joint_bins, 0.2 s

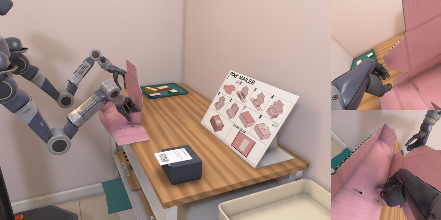R joints -10 34 3 91 27 -88 -74, 563 -56 888, 45 -7 -89, 16 99 1, 0, tips 18 35 123, 21 47 125, 5 44 124, -12 47 122, -27 49 110. L joints 15 45 -3 90 24 -93 1, 599 224 964, 9 -27 -96, -99 4 -10, 17, tips 15 -31 124, 21 -62 126, 4 -63 125, -12 -63 122, -27 -65 109. Torso joints 530. Base. Camera 300 -1234 1419, 33 86 -38, 93 -36 0

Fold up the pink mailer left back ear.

128 128 128 128 128 128 128 0 128 128 128 128 128 128 128 128 128 128 128 128 128 128 128 121 114 129 119 126 156 131 44 128 128 128 128 128 128 128 128 128 128 128 128 128 128 128 128 128 128 128
